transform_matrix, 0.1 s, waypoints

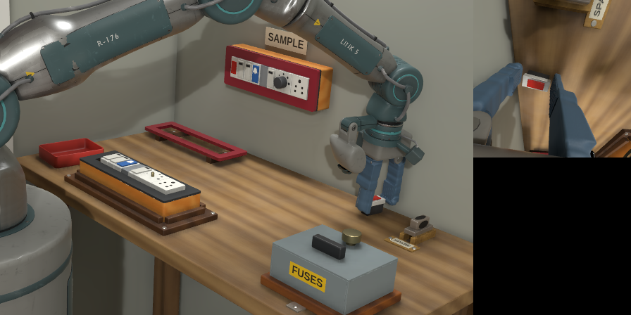R 737 64 26, -4 11 -99, -97 -24 1, 52. Camera -10 -1122 581, 35 88 -33, 93 -35 7
matrix: 0.241 -0.970 -0.036 0.737 -0.964 -0.243 0.109 0.064 -0.115 0.009 -0.993 0.026; gripper: 0.052

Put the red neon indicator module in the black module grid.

matrix: 0.248 -0.968 -0.043 0.737 -0.963 -0.251 0.102 0.065 -0.109 0.016 -0.994 0.027; gripper: 0.014
